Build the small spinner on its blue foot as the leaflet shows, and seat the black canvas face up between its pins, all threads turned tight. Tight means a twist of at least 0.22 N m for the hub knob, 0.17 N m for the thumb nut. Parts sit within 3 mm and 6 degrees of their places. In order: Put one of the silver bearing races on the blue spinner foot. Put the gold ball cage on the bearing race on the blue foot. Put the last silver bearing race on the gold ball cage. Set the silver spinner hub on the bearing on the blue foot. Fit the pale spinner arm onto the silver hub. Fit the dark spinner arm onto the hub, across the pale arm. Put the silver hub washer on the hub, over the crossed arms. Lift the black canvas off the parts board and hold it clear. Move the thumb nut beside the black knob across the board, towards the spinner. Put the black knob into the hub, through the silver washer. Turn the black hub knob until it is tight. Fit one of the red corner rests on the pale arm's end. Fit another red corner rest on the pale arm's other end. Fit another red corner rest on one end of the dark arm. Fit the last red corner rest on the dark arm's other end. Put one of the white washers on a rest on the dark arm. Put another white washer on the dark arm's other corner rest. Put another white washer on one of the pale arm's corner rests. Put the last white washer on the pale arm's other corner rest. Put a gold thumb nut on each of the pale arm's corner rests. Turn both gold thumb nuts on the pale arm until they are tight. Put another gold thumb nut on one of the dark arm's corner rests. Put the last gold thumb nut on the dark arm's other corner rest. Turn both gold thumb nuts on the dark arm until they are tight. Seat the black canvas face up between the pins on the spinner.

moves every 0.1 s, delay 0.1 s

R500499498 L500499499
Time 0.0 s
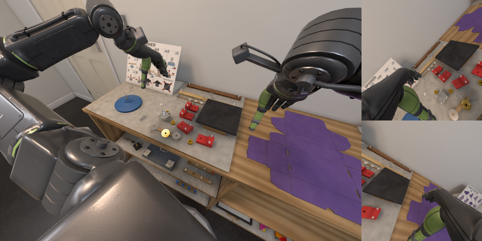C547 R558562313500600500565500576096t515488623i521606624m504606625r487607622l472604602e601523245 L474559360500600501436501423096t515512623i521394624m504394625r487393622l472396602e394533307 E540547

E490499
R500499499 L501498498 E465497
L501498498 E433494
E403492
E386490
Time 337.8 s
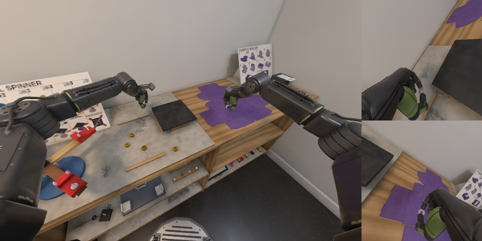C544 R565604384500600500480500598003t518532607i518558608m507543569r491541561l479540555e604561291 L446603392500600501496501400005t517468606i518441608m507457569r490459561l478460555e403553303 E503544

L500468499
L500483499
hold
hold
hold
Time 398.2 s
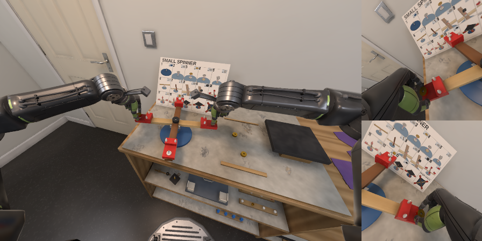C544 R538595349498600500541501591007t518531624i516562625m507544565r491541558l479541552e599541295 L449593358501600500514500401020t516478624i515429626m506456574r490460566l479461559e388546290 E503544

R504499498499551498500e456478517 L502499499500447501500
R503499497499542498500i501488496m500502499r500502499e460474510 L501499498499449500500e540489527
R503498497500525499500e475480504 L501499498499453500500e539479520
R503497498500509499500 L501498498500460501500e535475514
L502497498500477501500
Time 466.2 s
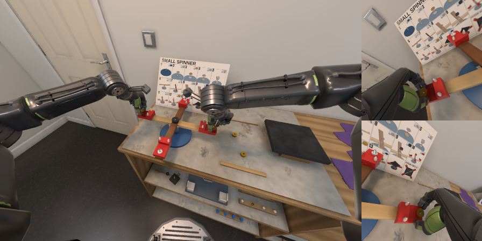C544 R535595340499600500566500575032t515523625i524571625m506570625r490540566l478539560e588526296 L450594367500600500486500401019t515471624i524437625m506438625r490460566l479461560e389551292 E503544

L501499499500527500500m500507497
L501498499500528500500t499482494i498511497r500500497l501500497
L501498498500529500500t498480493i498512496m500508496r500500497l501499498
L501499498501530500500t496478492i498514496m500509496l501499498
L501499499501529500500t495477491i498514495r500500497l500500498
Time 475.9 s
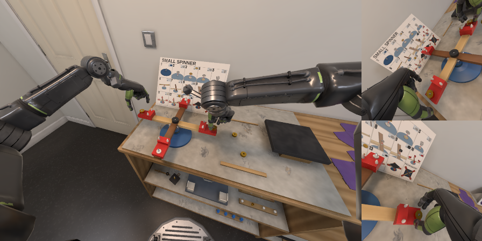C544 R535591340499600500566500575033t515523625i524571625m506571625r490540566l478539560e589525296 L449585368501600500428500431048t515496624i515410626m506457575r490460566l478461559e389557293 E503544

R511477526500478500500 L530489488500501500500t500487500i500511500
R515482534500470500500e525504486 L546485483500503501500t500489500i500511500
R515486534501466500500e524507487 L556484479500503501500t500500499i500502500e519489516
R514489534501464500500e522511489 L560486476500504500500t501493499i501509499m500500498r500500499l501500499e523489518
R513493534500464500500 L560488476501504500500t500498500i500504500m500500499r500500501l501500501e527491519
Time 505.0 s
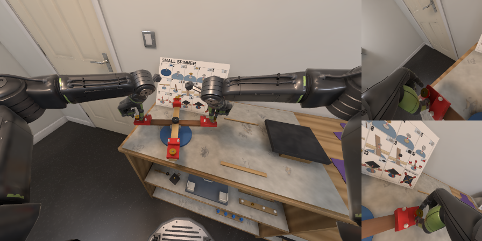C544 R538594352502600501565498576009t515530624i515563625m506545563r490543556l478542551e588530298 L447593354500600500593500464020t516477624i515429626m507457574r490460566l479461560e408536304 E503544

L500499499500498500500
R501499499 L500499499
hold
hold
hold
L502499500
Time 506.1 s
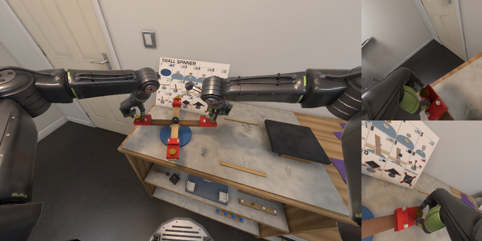C544 R538594352502600501565498576009t516529624i515563625m506545563r490543556l478542551e588530298 L448593355500600501597500474020t516477624i515429626m507457574r490460566l479461560e411534305 E503544

R501499499499498502500t500503499i500497499 L503498500e505493500
R501499499499491502500t500499500i500501500 L503498500500501500500i500506500e504493500
R500500498500483501500t500497500i500503500 L501499499500503500500t499495500i500506500e501494499
R499500498500471500500t500495500i500506500 L501499498501508500500t499494500i500502500e497496497
R499500499500459500500t499494500i500507500m500501503r500498503l500499501 L501499498501514500500i500501499
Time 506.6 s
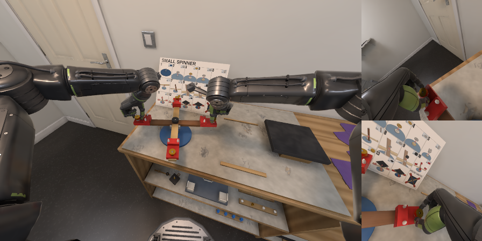C544 R538595352500600500550500587013t516527624i515565625m506545563r490543556l478542551e592531296 L448593355500600501596500470011t515472625i515434626m507457574r490460566l479461560e412531304 E503544

R500499499500453500500t499497500m500498507r500498506l501498505e534509479 L501498499500524500500t500494500
R501499498500451500500i500502500m500498507r500499504l500498504e530506478 L500499499500531500500t500496498i501508498
R500499499501461501500m500499507r500500503l501499506 L500499499500528500500t500491497i502515497m500500498r500500498l500499498
R499498500501477501500m500500502r500500502 L500499499500519500500t501486495i503521494m500500497r500500497l500500497
R499498500500485500500m500500502l501500504e505501496 L500499499500513500500t501484495m500500497l501500497
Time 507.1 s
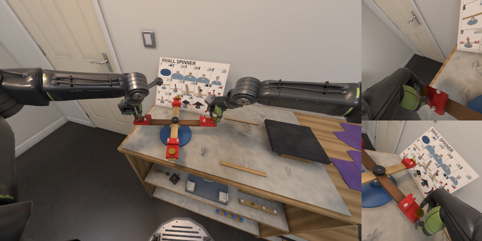C543 R538595352500600500475500597019t515523624i515571625m506543571r490541561l479539556e607534286 L448593355500600501573500432008t515469624i515435626m507457573r490460565l479461558e403530299 E503544

R500499499500487500500m500500502r500500502l500500502 L500499499500511500500m500500497r500500497l501500497e491506496
R501499499500488501500r500500502 L501499499500511500500m500500497r500500497
R501499499500488501500m500500502r500500502 L501499499500511500500m500500497l500500498
R500499499500488500500r500500502 L500499499500511500500m500500497r500500497l500500498
R500499499500488500500 L500499499500511500500
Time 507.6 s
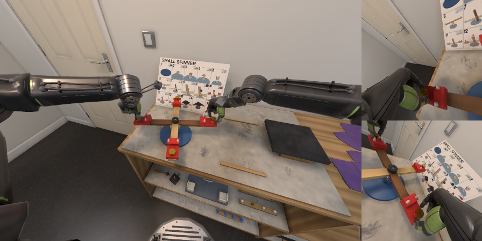C544 R538595352500600500452500588019t515523624i515571625m506543574r490541565l478539559e609536284 L448593355500600501557501418007t515469624i515436626m507457568r491460560l479461555e397533296 E503544

R500499499500487500500 L501499499500511500500m500500497r500499497l500499498
R500499499500482500500 L500499499500516499500
R501499499500472500500 L500499499500525499500e483503485
R501499499500465500500e498525508 L500499499500531500500m500499498r499499499l500499499
R500500499500461500500 L501499499500535500500
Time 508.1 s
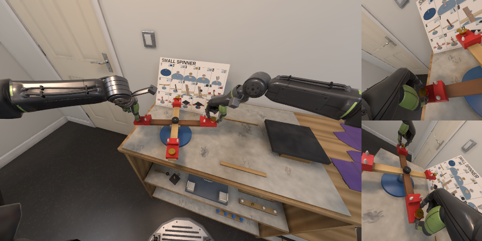C544 R538595352500600500423500564019t515523624i515571625m506543574r490541566l478539559e610540285 L448593355500600500526500403008t515469624i515436626m507457564r491459557l479460552e391534291 E503544

R500501499500457500500 L501499499500538500500
R500499499501455500500 L500499499500540500500m500499499r500499499l500499499
R500499499501455500500e471508523 L500499499500540499500
R500499499500456500500 L500499499501540499500
R500499499500458500500 L501498499501539500500
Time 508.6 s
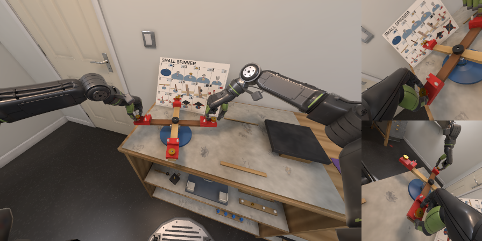C544 R538595352500600500401500488019t515523624i515571625m506543574r490541566l478539559e601550294 L448593355500600500455500411009t514469625i515436626m507455562r490458556l478458551e382539282 E503544

R500499499500461500500 L501498499501539500500
R501499499501465499500e462497518 L502499499500539500500e504521511
R501499499501474499500 L502499498500541501500
R501499499500487499500 L501499498500546501500
R502500498 L502499498500548500500
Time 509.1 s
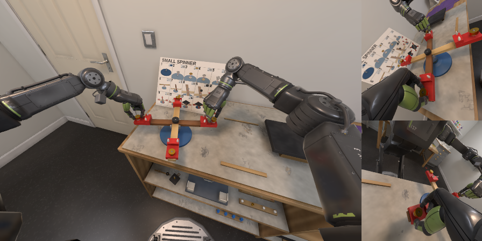C544 R538595352500600500426500433019t515523624i515571625m506543574r490541566l478539559e584551304 L448593355500600500406500465009t515469625i515436626m507455562r490458556l478458551e384548285 E503544

L502499498500546500500
L502498498500535500500t502483494i503516495r500499500
L502498498500518500500
hold
L501499498
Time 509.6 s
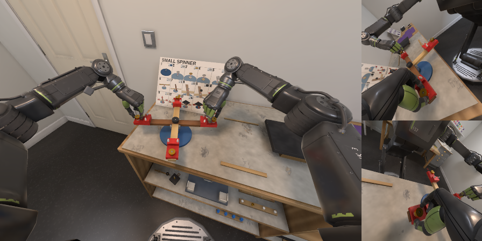C544 R538595352501600500426500432019t515523624i515571625m506543574r490541566l478539559e582551304 L448593355501600500403501524009t516470624i516438625m507455562r490457556l478458551e394551297 E503544

hold
hold
hold
R502500499
hold
R502499499
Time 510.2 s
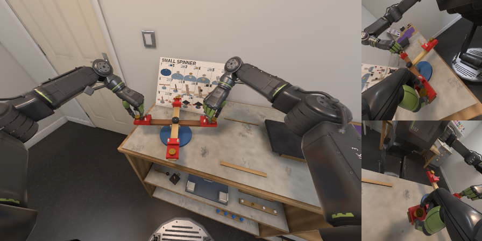C544 R538595352501600500426501433019t515523624i515571625m506543574r490541566l478539559e582551304 L448593355500600500403500524009t516470624i516437625m507455562r490457556l478458551e395551297 E503544

hold
hold
R502499498t500504500i500495500 Lt501486496i501512496
R503499498500501501500 L501499499500498500500t500494499i500505499
Ri500495500 L501498499500492500500t500501500i500499500
R501499498500503500500t500503501 L501498499500484500500t500503500i500497500
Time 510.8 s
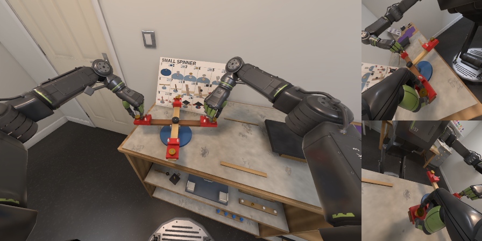C544 R539595352500600500426500433014t515526624i515568626m506543574r490541566l478539559e583551304 L448593355500600500402500521010t515471625i515437626m507455562r490457556l478458551e394551297 E503544

R501499498500509500500i500499500 L500499499501473500500t501504500i501495500
R501499499500516500500t500504500 L499499499501464500500t500506500i500493500m500501505r500500503l500501501e477495477
R501499499501526500500t500506500 L500498499500458500500t500504500m500501506r500501504l501502505
R501499498501535500500t500506500e535499481 L501498499500456500500i499497500m499500506r500502507l500502504
R502499498500541500500t500504499i500494499 L501500498500456500500m499500506l501502506
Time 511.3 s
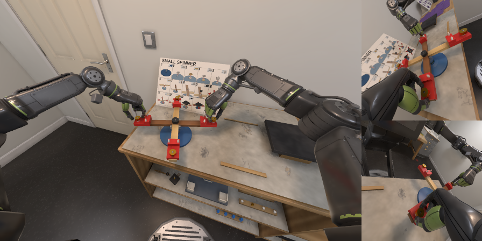C544 R539596352501600500409501459010t515530625i515567626m506543574r490541566l478539559e590552301 L448594355500600500408500461020t515477625i516429626m507456567r490458559l478460554e385550287 E503544

R502499499500543501500t501508497i501488497m500500498r500500498l501500498 L501498498500458500500m500500505r500500503
R501499499501543501500t502513495i502483495m500500497r500500497e530493477 L501498499500460499500m500500502r500500502l501500504
R501499499501543501500t502514495i502483495m500500497l501500497e524483479 L500499500500461499500m500500502r500500502l500500502
R501498499500543500500t502515495m500500497r500500497 L500499500500462500500
R501498499500541500500m500500497r500500497l500500498 L501498500500463500500r500501501
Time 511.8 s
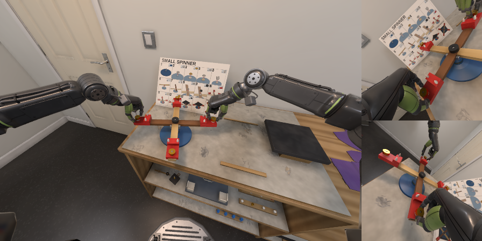C544 R538595352501600500407501537007t515532624i515565625m506543571r490540563l479539557e608547289 L448593355500600500460500408020t515478625i515429626m506456573r490459565l479461559e380546281 E503544

R501499500501539501500m500500497l500500498e506479489 L501499499500464500500m500500501r500501501
R501498500501538501500m500500497r500500497l500500498 L501499499501465500500m500500501
R501498499500539500500 L501499499500465500500
R501499499499541500500m500500497r500501497l500501498e494501507 L501498500500464500500
R501499499500543500500e490510513 L501499500500462501500
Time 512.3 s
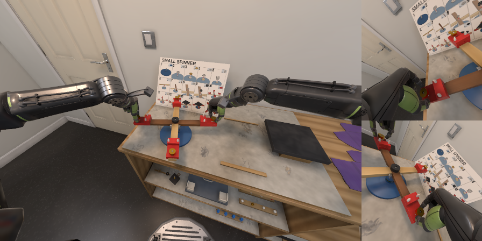C543 R538595352500600500456500590007t515533624i515565625m507543567r490540559l479540554e610536284 L448593355501600501526501403020t515478625i515429626m506456574r490460566l479461560e387543289 E503544

R501499500500547500500 L501499499500458501500
R501498500500552500500m500501498r500501498l500501498 L501499498500453500500e535493526
R501498499501547500500 L500499499500458500500e533488521
R501498499501532500500 L500499499500472500500e525487513
R502498499500520500500m500501499r499502499 L501499498500483500500e516490507
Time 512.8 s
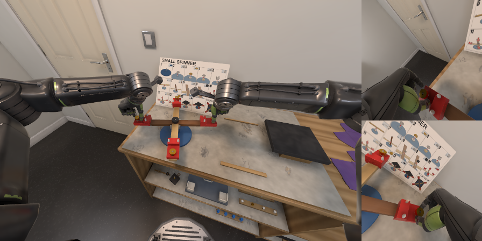C544 R538595352500600500538500593007t516532624i515565625m507544563r490542556l478541551e599536293 L448593355500600501585501448020t515478625i515429626m506456574r490460566l479461560e403539302 E503544

R502498498500516500500 L501498498500486500500e513491505
R502498498500515500500 L501498499500486500500e514490505
R502499499500515500500 L501499499500486500500e514490504
R502499499500512500500t500515495 L501499499500490500500
hold
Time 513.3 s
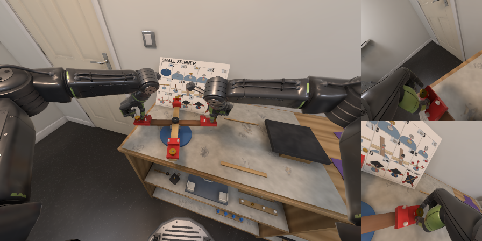C544 R538595352500600501563499578008t516531624i515564625m507545563r490543555l478541551e591535298 L448593355500600501596500472020t515478625i515429626m506456574r490460566l479461560e411533304 E503544

L501498498500499500500
R502499499499500500500
hold
hold
R501499499500500500500
hold
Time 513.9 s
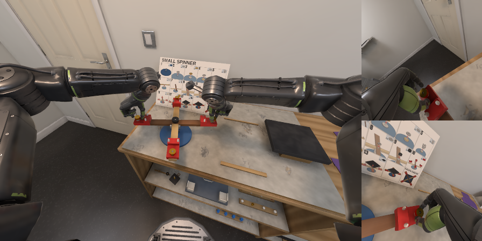C544 R538595352500600500566500575009t516531624i515563625m507545563r490543555l478541551e590535299 L448593355500600501597500474020t515478625i515429626m506456574r490460566l479461560e411533305 E503544

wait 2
Rt500510498i502492498 L501500498t500494500i500506500
R502498499500498500500t500502500i500499500 L501500498500501500500e502494499
R501498499500492500500t500498500i500502500 Lt500494500i500506500e503492499
R500498499500484500500t500497500i499504500 L501498498500502500500t500495500i500506500
R500499499500472500500t500494500i500506500m500500502r500499501l500499501 L502499498500508500500t500495500i501506500
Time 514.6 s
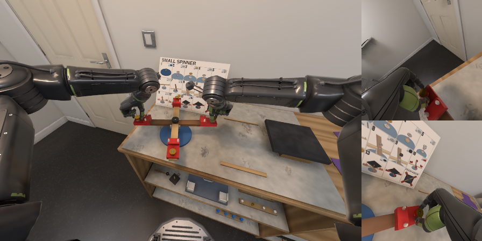C544 R538595352500600501562499578011t516529625i515565626m507545563r490543555l478541551e591535298 L448593355500600501596500473012t515472625i515434626m506456574r490460566l479461560e412531304 E503544

R499499499499462500500t500494500m500499505r500499502 L501499499500515500500t500499499i500503499e492495494
R500499498499455500500m500500506r500498506l500499504 L501499499500526500500t500494498i501510497m500500499r500500499l500500499
R500499499500451501500t500499500m500500506r500499504e532509477 L501499499500536500500t500488496i502515495m500500497r500500497l501500497
R500499499500452501500m500500506r500499507l501499506e525505479 L501499499500541500500t501485495i503518494e467508482
R500498499501456501500m500499504r500499505 L500499499500542500500m500500497r500500497l501499497
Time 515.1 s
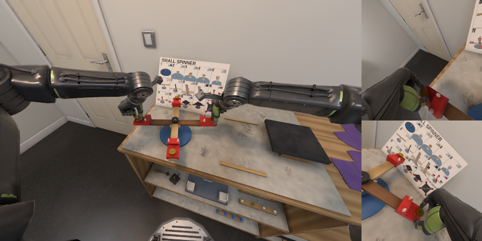C544 R538595352500600499495501600020t515523625i515571626m507545569r490541560l478540554e605538289 L448593355500600501579500439009t515470624i515436626m506456573r490460565l479461558e404529300 E503544

R500498500501459501500m500499503r500499504l501499504 L500499499500540500500m500500497r500500497l501500497
R500499500500461500500e505509497 L500499499500539500500m500500497r500500497l500500498
R500499500500461500500r500500501 L500499499500538500500t501485496m500500497r500500497l500500498e474508477
R500499499500461500500e496513507 L500499499500538499500m500500497r500500497l500500498
R501500499500461500500 L500499499500539499500
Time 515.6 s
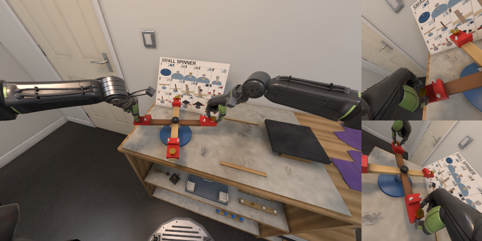C544 R538594353501600500427501568019t515523625i515571626m507543573r490540566l479539559e611542285 L448593355500600501516501401009t515470624i515437625m507456568r491460560l479461554e388535288 E503544

R500500499500461500500 L500499499500539500500m500500497r499499498l500499498
R500500499500461500500e481510517 L500499499500538500500
R500499499500461500500 L500499499501539500500m500500497
R500498499500461500500 L500499499501539500500m500499498r500499499l500499499
R500499499500461500500 L501498499500539500500
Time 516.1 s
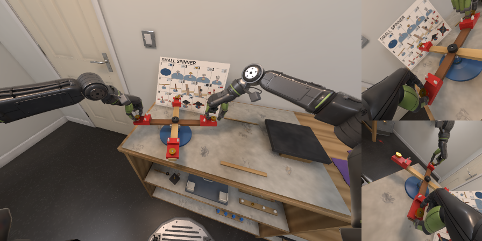C544 R538594353501600499400501502019t515523625i515571626m507543574r490540566l479539559e602549293 L448593355500600500446500416009t515470624i515437625m507456564r490459557l479460552e381540281 E503544

R500500499500462500500e464501521 L501499499500539500500e507523515
R500499498500461500500 L501499499500543500500r500498499l500499500
R500498499501461500500 L500500498500546500500
R501499498500471500500 L501499498501547500500
R501499498500487499500 L501498498501545500500
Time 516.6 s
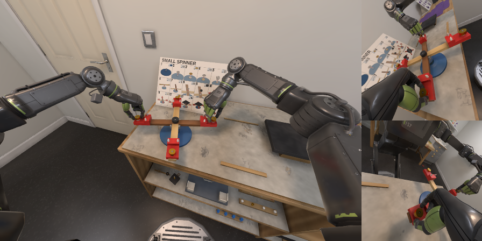C544 R538595352500600500424500435019t515523625i515571626m507543574r490540566l479539559e583551304 L448594355500600500402500478009t516470624i515437625m507455563r490457556l478458551e386549288 E503544

L502498498500531500500
L502499499500514500500
R501499498500500500500 L501499498
hold
L501499499
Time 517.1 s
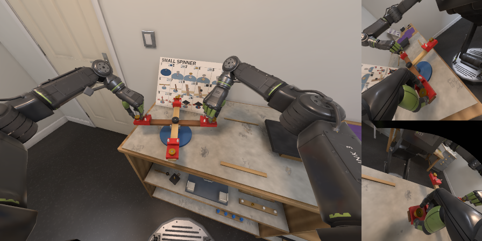C544 R538595352501600500433500426019t515523625i515571626m507543574r490540566l479539559e579550305 L448593354501600500403501524009t516470624i515437625m507455563r490457556l478458551e394552297 E503544

Rt500502500i500498500 Li502515495
R502500499t500506500i500494500 Lt500493498i501507498
R503500498501501500500 Lt500501500i500499500
Rt500506500i500494500 L501499499500495501500t500502500i500498500
R502499499500501500500t499505500i500494500 L501498499500488501500t500504500i500496500
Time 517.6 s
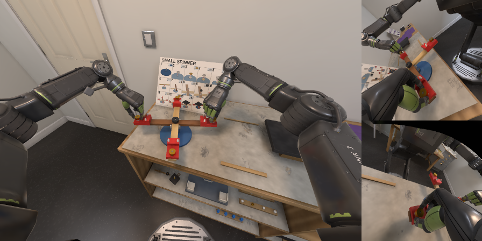C544 R538595352501600500432501427011t516528625i515566626m507543574r490540566l479539559e580550305 L448594354500600500403500523012t515472624i515436625m507455563r490457556l478458551e394551297 E503544

R501499499500505500500t500505500i500499500m499500501 L500498499501478500500t500506500i500493500m500501503r500501502l500501502e484497485
R501499498500511500500t500504498i501494498 L499499499501467500500m500502504r500501504
R501499498500520500500t501510496i502488496m500500498r500500498l500501498e519499493 L500499499500459500500t500502500i500497500m500500506r500503505l501502505
R501499498500530500500t502515495i502483495m500500497r500500497l501500497 L501498499500456500500m500500506r500501506l500501503
R502498499500536501500t503517495i502484495m500500497l501501497 L501498498500456499500m500500506r500500504e484490479
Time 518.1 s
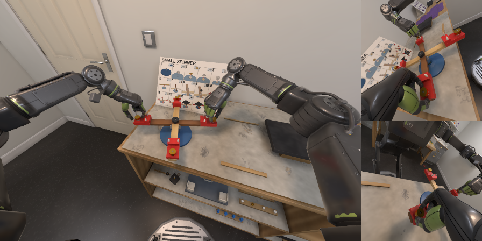C544 R538595352501600500417501444008t514530624i516564625m506544573r490540565l478539558e585550303 L448594355499600500405499468020t515477624i515429625m507456568r490459561l478460555e386550288 E503544

R502499499501538501500m500500497r500500497l501501497 L501498498501457499500m500500502r500499503l501501503
R502499499501539500500t503516495m500500497r500500497e533496479 L501498499500459500500m499500502r500500502
R501498499500540501500m500500497l500500498 L501499499500459500500m499500502l501501503
R502499499500541501500m500500497r500500497l500500498 L501499499500459500500r500501501
R502499499501540500500e521485480 L501499500500460500500r500501501
